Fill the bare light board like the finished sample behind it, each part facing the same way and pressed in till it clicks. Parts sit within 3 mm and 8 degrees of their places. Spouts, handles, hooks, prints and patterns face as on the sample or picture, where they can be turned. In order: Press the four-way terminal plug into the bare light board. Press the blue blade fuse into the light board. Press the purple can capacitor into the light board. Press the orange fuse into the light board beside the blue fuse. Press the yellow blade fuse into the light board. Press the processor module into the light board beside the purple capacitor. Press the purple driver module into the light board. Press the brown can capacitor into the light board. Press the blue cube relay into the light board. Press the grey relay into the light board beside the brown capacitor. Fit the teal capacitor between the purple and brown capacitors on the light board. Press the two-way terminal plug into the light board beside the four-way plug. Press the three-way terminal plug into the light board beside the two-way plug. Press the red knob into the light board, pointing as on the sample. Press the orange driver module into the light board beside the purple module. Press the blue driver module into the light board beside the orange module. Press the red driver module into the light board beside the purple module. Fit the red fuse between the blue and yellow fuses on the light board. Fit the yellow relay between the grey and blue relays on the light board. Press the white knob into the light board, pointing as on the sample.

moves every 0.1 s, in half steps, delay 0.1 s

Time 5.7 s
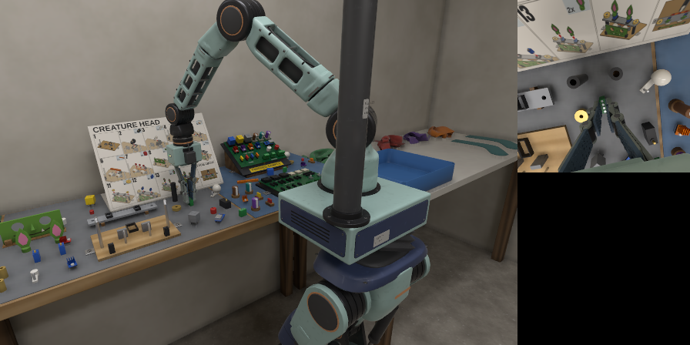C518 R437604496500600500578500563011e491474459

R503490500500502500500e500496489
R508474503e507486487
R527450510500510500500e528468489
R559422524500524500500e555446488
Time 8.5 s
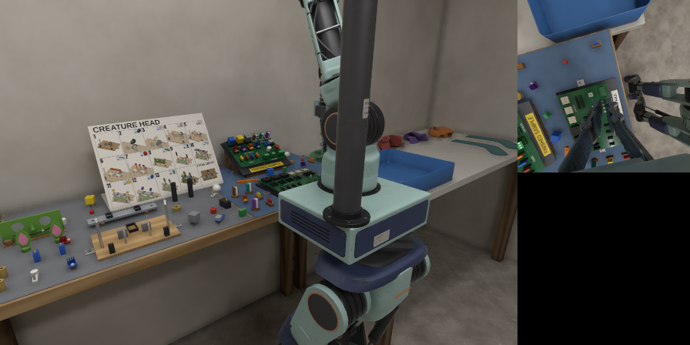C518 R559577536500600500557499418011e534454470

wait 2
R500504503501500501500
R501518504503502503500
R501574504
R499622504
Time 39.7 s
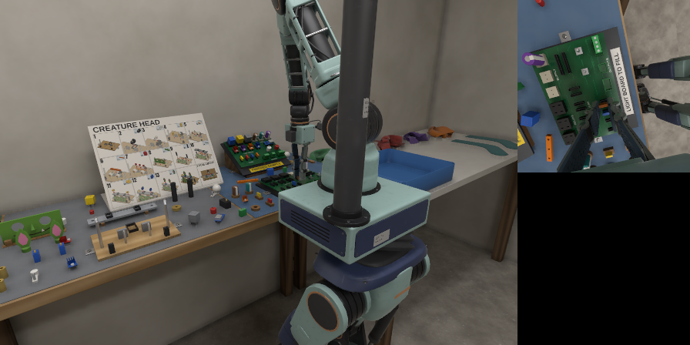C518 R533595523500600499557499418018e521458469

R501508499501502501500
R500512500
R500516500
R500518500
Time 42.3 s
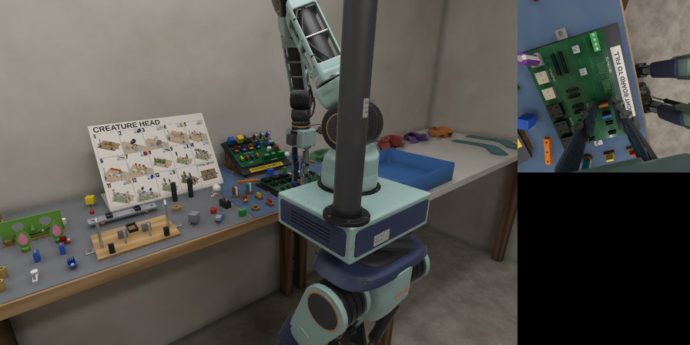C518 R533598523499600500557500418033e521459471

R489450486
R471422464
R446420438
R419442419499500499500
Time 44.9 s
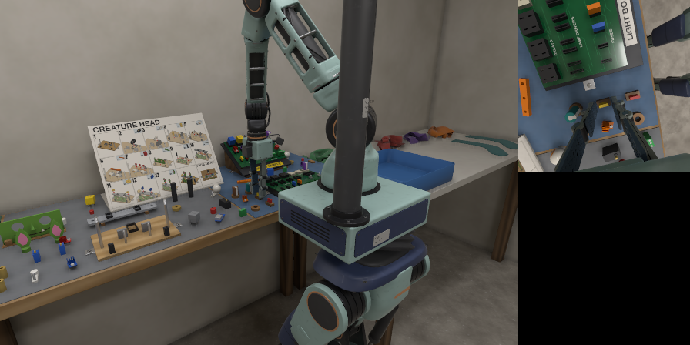C518 R496603506500600500557500418033e506461457

hold
R500500500500500500467
hold
hold
hold
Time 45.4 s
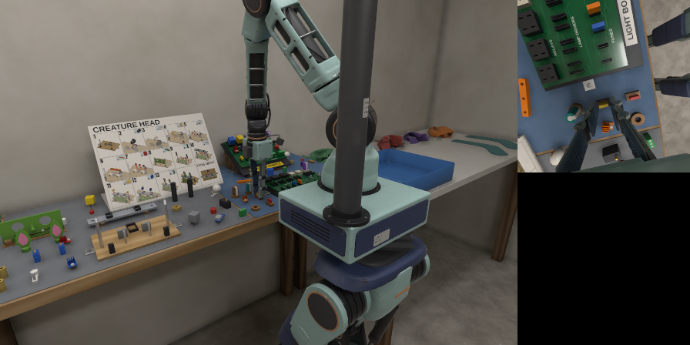C518 R496603506500600500557500418021e506461457

hold
hold
hold
hold
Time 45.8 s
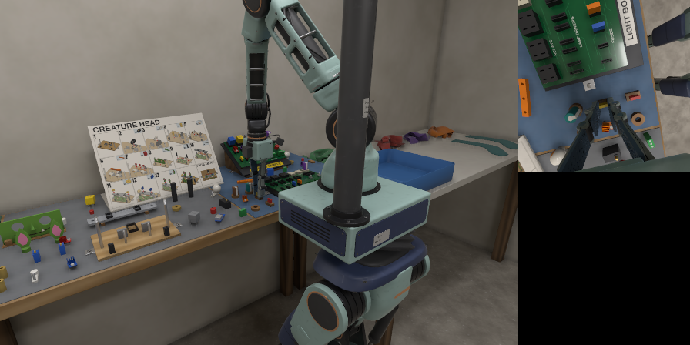C518 R496603506500600500557500418018e506461457

R500494500
R500480500
R499456499
R500428500
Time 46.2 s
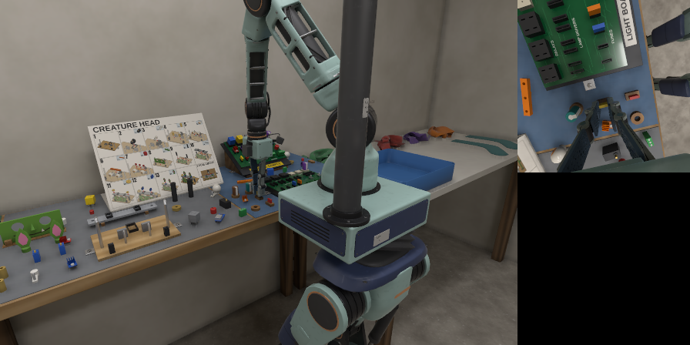C518 R496602506500600500557500418018e507460456

R501412499
R503408500499500499500
R511412503
R527422508
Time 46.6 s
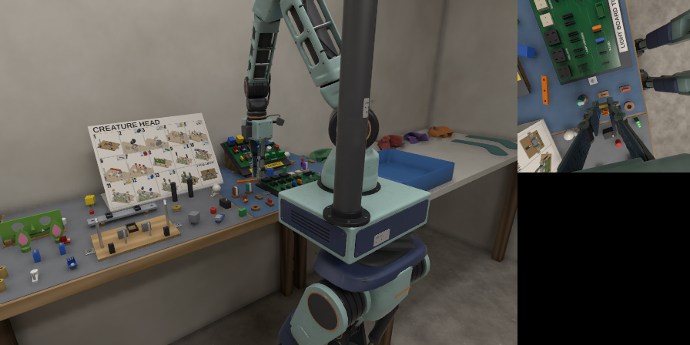C518 R496584506499600500557500418018e518452447

R546446514
R563478520
R570506521
R567528521
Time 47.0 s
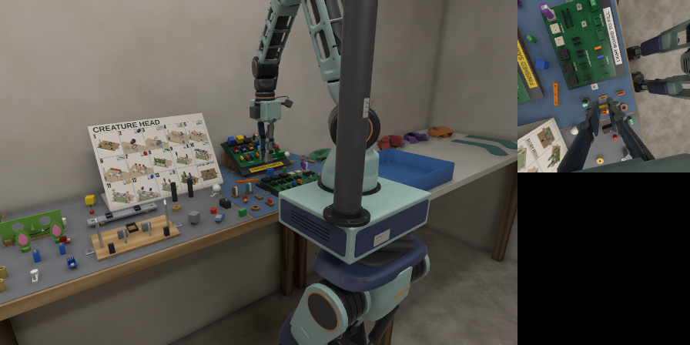C518 R505572508499600500557500418018e530448445

R551540515
R531548509
R514550506
R506552503
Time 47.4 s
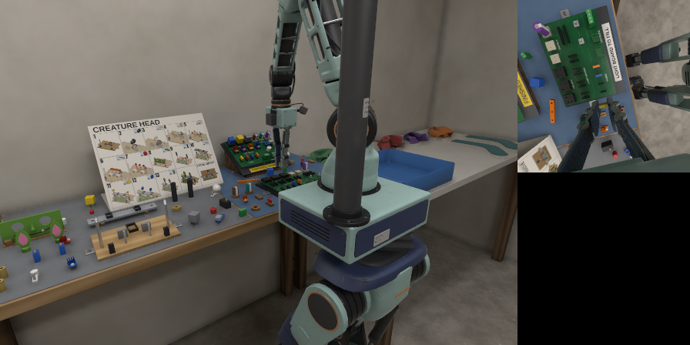C518 R516580512500600499557499418018e527449450

R501550501
R500548500
R500540500
R500528500
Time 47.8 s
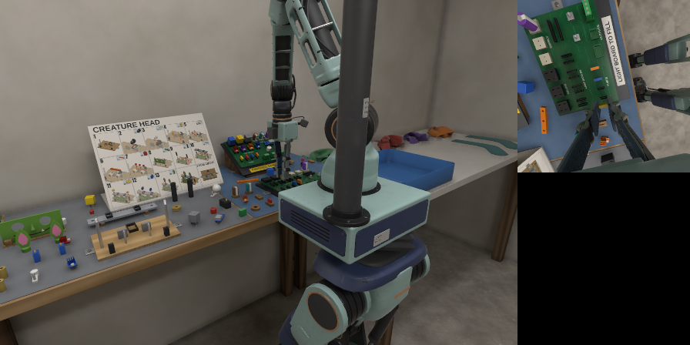C518 R517591512500600499557499418018e519454457

R499512499
R499504499
hold
hold
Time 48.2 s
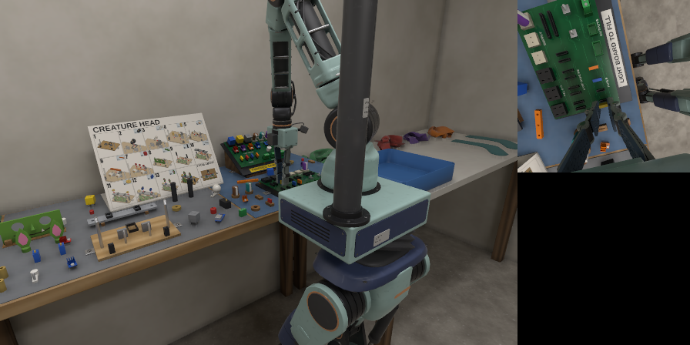C518 R517595512500600499557500418018e518455459

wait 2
R501502501
R503506503501502501500
R501510501
R501512499e490508507
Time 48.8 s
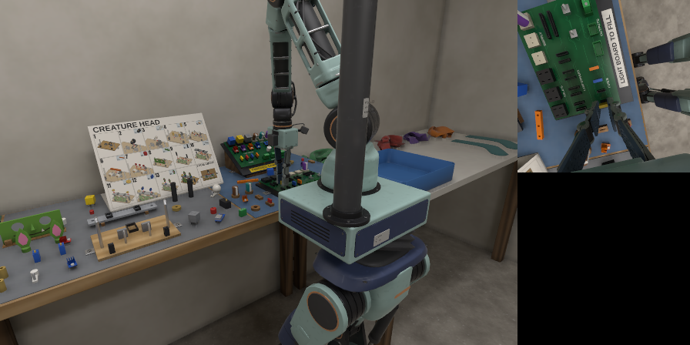C518 R517596512499600500557500418018e517455460

R500516500
R500518500
R500522500
R500528500
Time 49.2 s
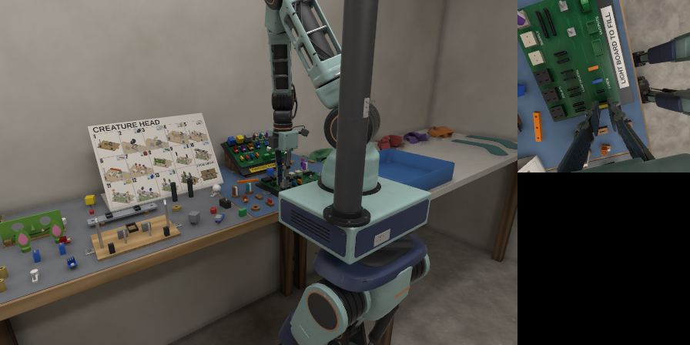C518 R517598512499600500557501418018e516456461

R500530500
R500526500499500499500
R500526500
hold
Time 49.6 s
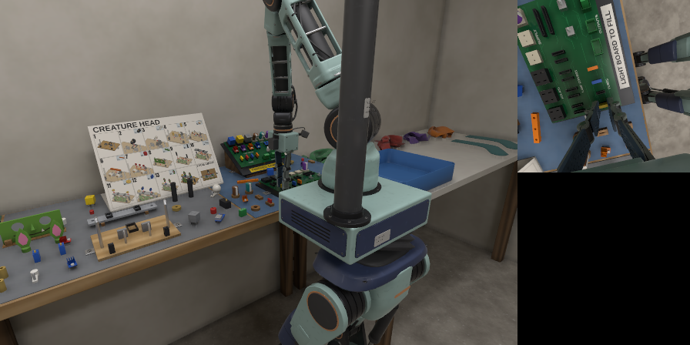C518 R517599512499600500557501418018e515457462

hold
R500512500
R500500500
R500496500
hold
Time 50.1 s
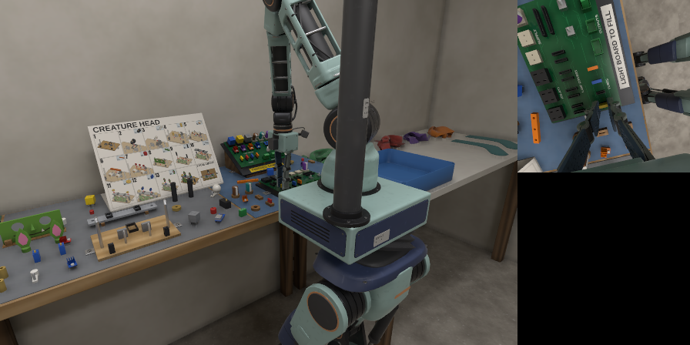C518 R517599512499600500557500418018e516457462

hold
R501496501500500500513
hold
hold
hold
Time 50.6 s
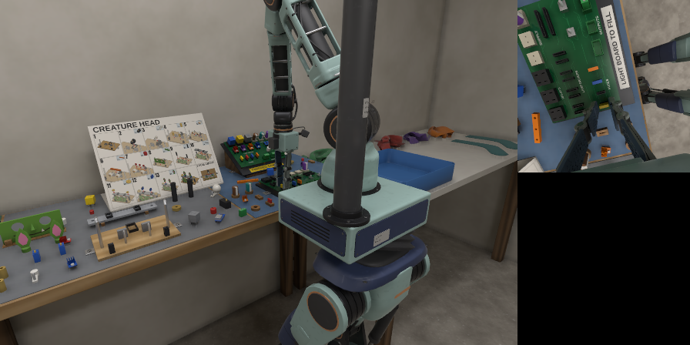C518 R517598512499600500557500418031e516457462

R499498499
R499484499
R499466496500498500500
R490454481500494500500
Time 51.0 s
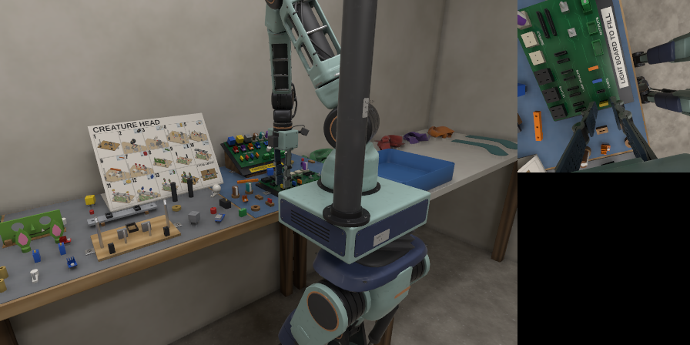C518 R517596512499600500557500418031e516456460

R477454461500486500500
R455470430499472499500
R434492405499462499500
R414500397499456499500
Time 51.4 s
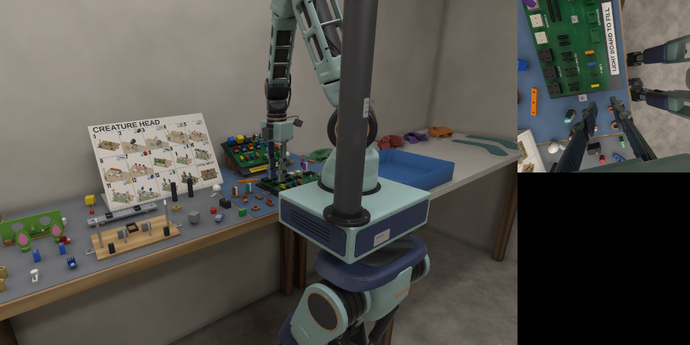C518 R510588501500600500569500428031e524450449

R404500398500456500500
R397500405500454500500
R394502413497454500500
R387502423497456500500
